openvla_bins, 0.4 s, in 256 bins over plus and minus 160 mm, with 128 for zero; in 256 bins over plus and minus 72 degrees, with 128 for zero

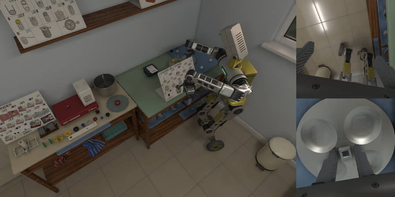R 475 -470 2107, 2 64 76, -84 42 -33, 31. L 278 -13 1293, 3 64 76, -12 -76 64, 110. Base. Camera 2154, -3 -64 -76

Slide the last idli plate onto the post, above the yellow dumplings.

128 128 128 129 128 128 0 128 128 128 128 128 128 255 128 128 128
